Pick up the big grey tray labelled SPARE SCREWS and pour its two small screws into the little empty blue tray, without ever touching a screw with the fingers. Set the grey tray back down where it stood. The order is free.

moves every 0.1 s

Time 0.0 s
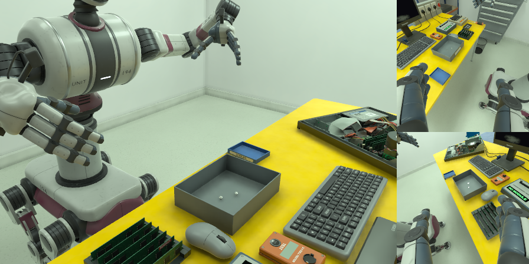C524 R446556380568556547548515414126t500425645i523574647m500574647r477574647e332539376 L512549521481558421403502524126t500576645i523426647m500426647r477426647e484556623

Lt500499500i500501500m500501500r500501500
L501501496500498500500t500491500i500509500m500509500r500509500
L503502490500496500500t500488500i500512500m500512500r500512500
L507505479500492500500t500489500i500511500m500511500r500511500
L512508467500487500500t500491500i500511500m500511500r500511500
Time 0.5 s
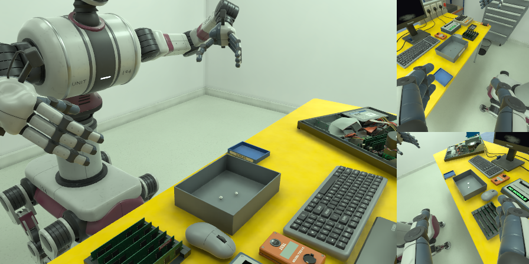C524 R446556380568556547548515414126t500425645i523574647m500574647r477574647e332539376 L515551514488558419401502516108t500564645i523439647m500439647r477439647e485554623

L518510459500484500500t500493500i500511500m500511500r500511500
L524511456500483500500t500494500i500511500m500511500r500511500
L526513454500483500500t500494500i500511500m500511500r500511500
L524515453500484500500t500493500i500511500m500511500r500511500
L520518452500485500500t500492499i500511500m500511500r500511500
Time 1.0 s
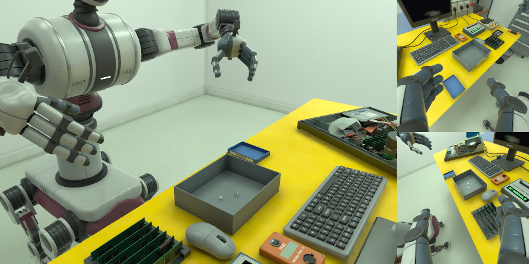C524 R446556380568556547548515413126t500425645i523574647m500574647r477574647e332539376 L528558491510559420401501488083t500555646i523455647m500455647r477455647e500545614

L517521452499485500500t500491499i500511500m500511500r500511500
L512524451499485500500t500490500i500512500m500512500r500512500
L507527452500486500500t500490500i500512500m500512500r500512500
L501530453500485500500t500490500i500511500m500511500r500511500
L496532455500484499500t500490500i500506500m500506500r500506500
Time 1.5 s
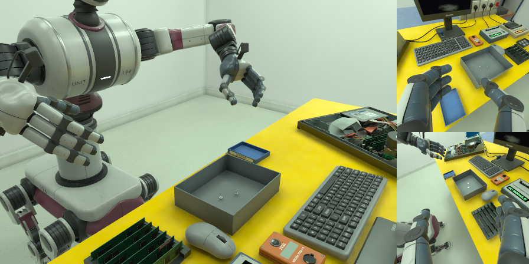C524 R446556380568556547548515413126t500425645i523574647m500574647r477574647e332539376 L533572467530559425407500463053t500542645i523471647m500471647r477471647e519538593

L490534458499484499500t500489500i500504500m500504500r500504500
L486537462499482500500t500488500e526512433
L485536470500481500500t500499499i500502499m500502499r500502499e520522434
L485533478500481500500t500492498i500505499m500505499r500505499e513537440
L487529485499482499500t500497500i500501500m500501500r500501500e504557450
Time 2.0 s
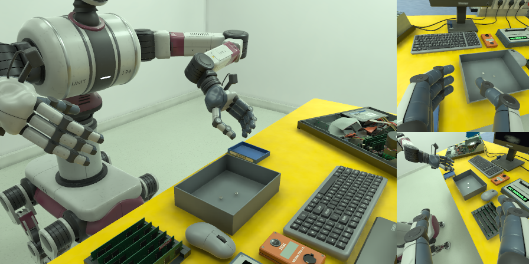C524 R446556380568556547548515413126t500425645i523574647m500574647r477574647e332538376 L527589451552559438423500436038t500532644i523476646m500476646r477476646e531546561

L491527490499482500500t500490498i500503499m500503499r500503499e496569459
L496521494500484500500t500498500i500498500m500498500r500498500e491559469
L499514497500489500500t500498500e491538479
L500507498500494500500e494519489
L500504499500497500500t500500501
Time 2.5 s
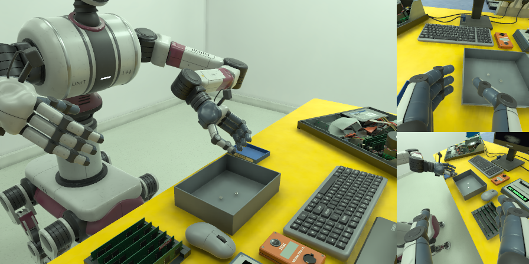C524 R446556380568556547548515414126t500425645i523574647m500574647r477574647e332539376 L525597449563559450438500422035t500528644i523475646m500475646r477475646e529571547

hold
hold
hold
L504505497t500495500i500504500m500504500r500504500
L508511493
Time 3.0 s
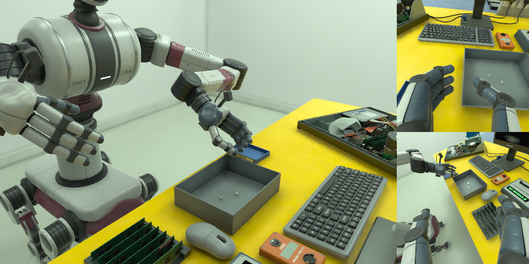C524 R446556380568556547548515414126t500425645i523574647m500574647r477574647e332539376 L526599448563559450438500422032t500526645i523476646m500476646r477476646e528571546

L513520490500499500500t500495500
L516524488t500495500i500504500m500504500r500504500
L516523488t500495500i500504500m500504500r500504500
L514520489501501501500t500495500i500504500m500504500r500504500
L510514492t500495500i500504500m500504500r500504500
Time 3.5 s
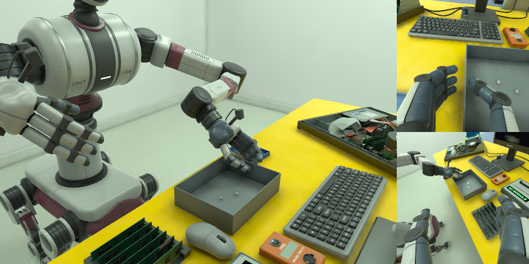C524 R446556380568556547548515414126t500425645i523574647m500574647r477574647e332539376 L534610442563560451438500421020t500519645i523482646m500482646r477482646e527575545

L506508495t500495500i500504500m500504500r500504500e501498497
L503504498t500495500i500504500m500504500r500504500
Lt500495500i500504500m500504500r500504500
L500500500t500495500i500504500m500504500r500504500
Lt500495500i500504500m500504500r500504500
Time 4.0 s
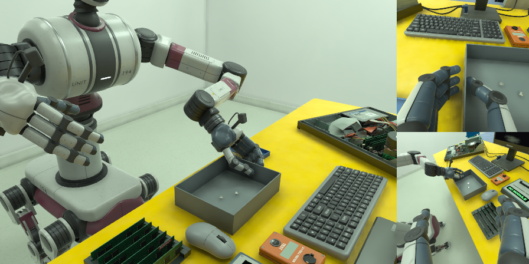C524 R446556380568556547548515414126t500425645i523574647m500574647r477574647e332539376 L535611441563560451438500422008t500513645i523487646m500487646r477487646e527574544

Lt500501500i500504501m500504501r500504501
Li500504500m500504500r500504500
Li500505500m500505500r500505500
Li500506500m500506500r500506500
Lt500499500i500500499m500500499r500500499
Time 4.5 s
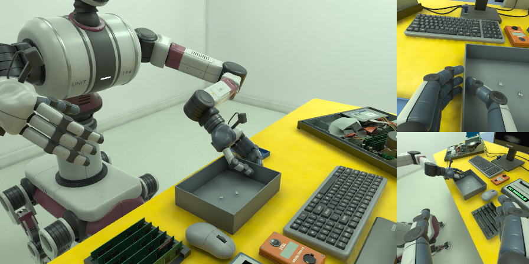C524 R446556380568556547548515414126t500425645i523574647m500574647r477574647e332539376 L535612441563560451438500421003t500514645i523493647m500493647r477493647e527574544

Lt500491496i500503498m500503498r500503498
Lt500481491i500508496m500508496r500508496
Lt500473485i500513494m500513494r500513494
Lt500474484i500514493m500514493r500514493
Lt500475485
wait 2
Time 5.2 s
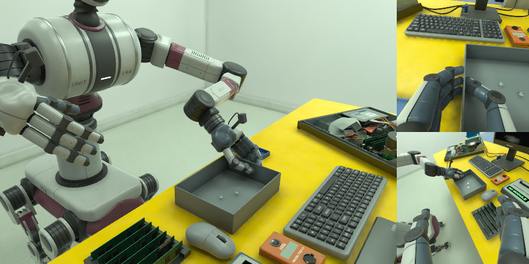C524 R446556380568556547548515414126t500425645i523574647m500574647r477574647e332539376 L535612441563560451438500421000t500509643i523495645m500495645r477495645e527574544

L499494500499501499500
L499488501499502499500
L500475501500505499500
L501464501501507499500
L502457502502507499500
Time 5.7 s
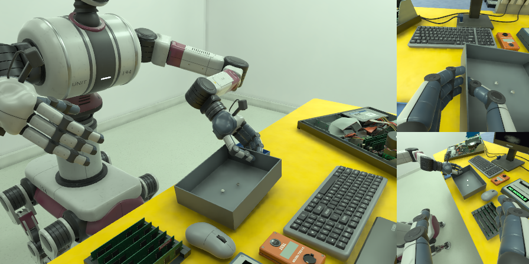C524 R446556380568556547548515414126t500425645i523574647m500574647r477574647e332539376 L535600442560559447432502426000t500509644i523497644m500495645r477493646e529569546

L502458503504507498500i500511495r500517492
L503464503505506497500
L503474502505505498500
L502486501503503499500
hold
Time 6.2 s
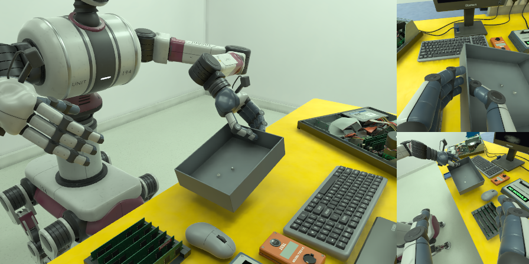C524 R446556380568556547548515414126t500425645i523574647m500574647r477574647e332539376 L536587443558561446427510433000t500510644i523497644m500495645r477493646e531558548

L500499500
Li500509496
hold
L501496501500501500500
L502489502503503499500
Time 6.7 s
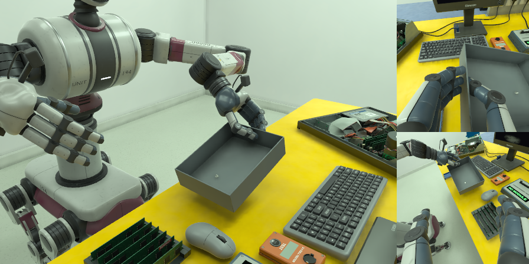C524 R446556380568556547548515414126t500425645i523574647m500574647r477574647e332539376 L537585443558562446426511434000t500510644i523497645m500495645r477493646e532558548

L504479504507506497500
L506470505511508495500e502479501
L507466506513510494500
L507467506514511494500
L508469506514510494500
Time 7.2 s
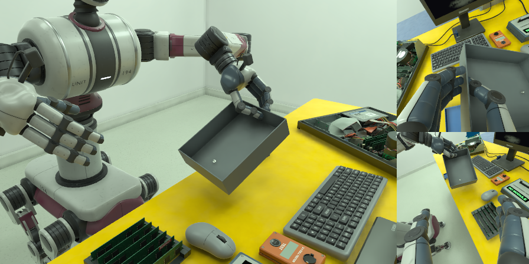C524 R446556380568556547548515414126t500425645i523574647m500574647r477574647e332539376 L540570446555567451419532451000t500510644i523497645m500495645r477493646e532546549

L507472506513510494500
L507475506513511494500
L508477506514511493500
L508479506514510493500
L507481506514510493500e498487497
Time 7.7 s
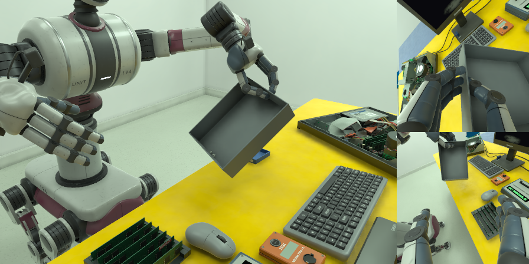C524 R446556380568556547548515414126t500425645i523574647m500574647r477574647e332539376 L544558449555572459417551478000t500510644i523496645m500495645r477494645e532535548

L507483506514510494500
L507485506514510494500
L507487506514511494500
L507488506514511493500
L507489506514510493500
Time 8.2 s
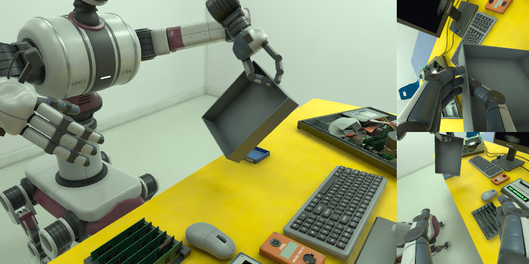C524 R446556380568556547548515414126t500425645i523574647m500574647r477574647e332538376 L548551453557575467423563508000t500510644i523496645m500495645r477494645e531529547

L506491506514510493500
L507493506514510494500
L508495506514511494500e499496498
L507498506514511494500
L507503506514510493500i500512494m500513494
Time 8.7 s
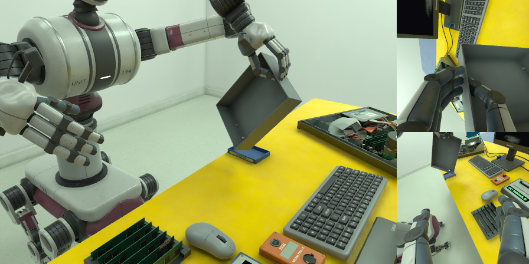C524 R446556380568556547548515414126t500425645i523574647m500574647r477574647e332538376 L551549456560576475434565539000t500510644i523495645m500495645r477495645e530525546

L507506506514510493500
L506509506514511493500
L506512506514511494500
L506515506514510494500
L506514505512508495500
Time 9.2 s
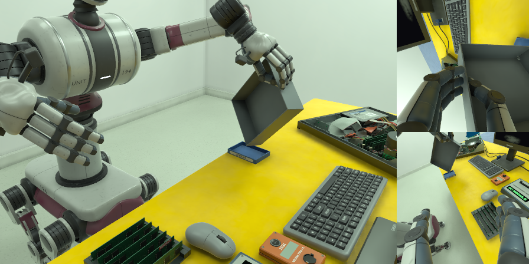C524 R446556380568556547548515414126t500425645i523574647m500574647r477574647e332538376 L555556459565574482452559565000t500510644i523495645m500495645r477496645e530524547

L504511504508505496500
L502506502505503498500
hold
L500500500
hold
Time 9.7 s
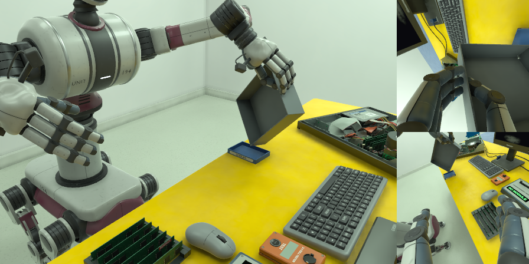C524 R446556380568556547548515414126t500425645i523574647m500574647r477574647e332538376 L556558460566573484456556570000t500510644i523494645m500495645r477496645e530525548

hold
L493501498502501496500i500514493r500513493e501503495
L485502495504502493500
L477504491506502490500
L473505489507502488500e495487473
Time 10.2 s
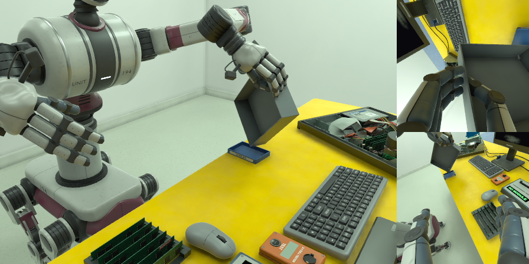C524 R446556380568556547548515414126t500425645i523574647m500574647r477574647e332539376 L549559457574566486464556574000t500510644i523494645m500495645r477496645e530525543

L470507489508503487500e491479470
L471509489508503486500e487473468
L473509490506503486500e485474468
L476509492505503487500e485480469
L482508494504503491500e487486475
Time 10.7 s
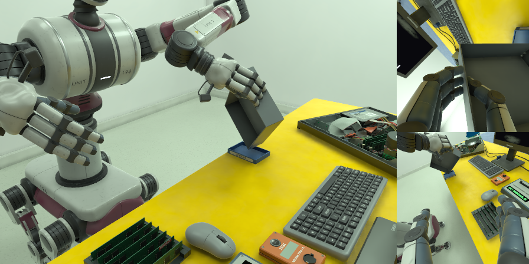C524 R446556380568556547548515414126t500425645i523574647m500574647r477574647e332539376 L536564452587548488482554582000t500510644i523494645m500495645r477497644e524513527

L488506496503502494500i500515493r500511494e490490482
L493503498502501496500e493492489
L496502499501501497500e493492492
L496502499501501497500e493491493
L496502499501501497500e493492492
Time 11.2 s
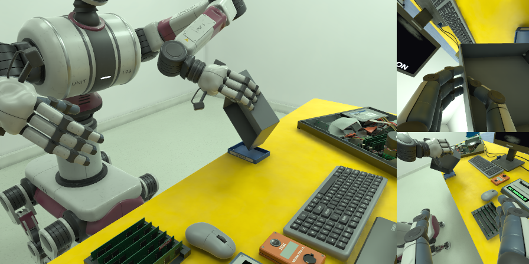C524 R446556380568556547548515414126t500425645i523574647m500574647r477574647e332538376 L533565451590542487487554583000t500510644i523494645m500495645r477497644e520509520

L496502499501501497500e493491493
L496502499501501498500e493493493
L496501499501501497500e494496492
L496502499501501497500e496498493
L497503498501501497500e496498493
